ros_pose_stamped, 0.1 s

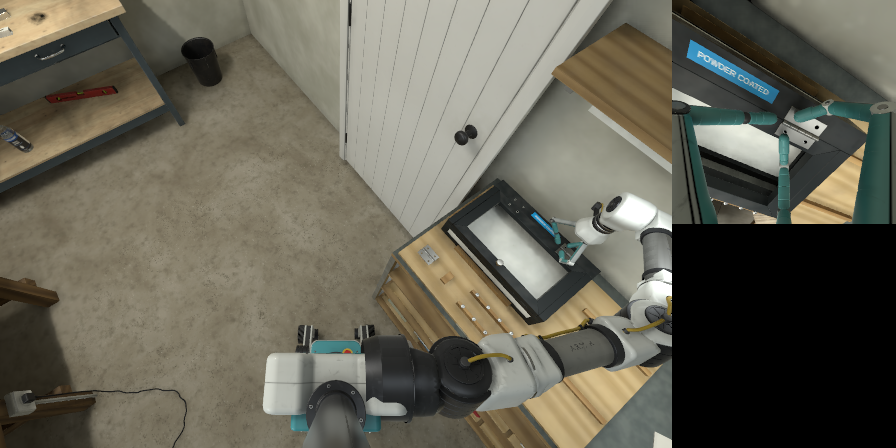R 405 -744 911, 0 0 -100, -81 -59 0, 28, tips 0 -17 167, 19 11 168, -19 11 168. Base. Camera 38 -14 1950, 40 1 -92, 1 -100 -1
pose: {position: {x: 0.4047, y: -0.7438, z: 0.9108}, orientation: {x: -0.892, y: 0.452, z: 0.000, w: 0.000}}
gripper: {position: 0.0279}
thumb: {thumb_x: 0.0000, thumb_y: -0.0171, thumb_z: 0.1672}
index: {index_x: 0.0185, index_y: 0.0112, index_z: 0.1677}
middle: {middle_x: -0.0193, middle_y: 0.0112, middle_z: 0.1677}
base: {forward: 0.0000, left: 0.0000, turn_left: 0.000}

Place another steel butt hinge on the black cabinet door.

pose: {position: {x: 0.4053, y: -0.7271, z: 0.9465}, orientation: {x: -0.892, y: 0.453, z: 0.000, w: 0.001}}
gripper: {position: 0.0229}
index: {index_x: 0.0163, index_y: 0.0100, index_z: 0.1679}
middle: {middle_x: -0.0154, middle_y: 0.0090, middle_z: 0.1676}
base: {forward: 0.0000, left: 0.0001, turn_left: 0.000}
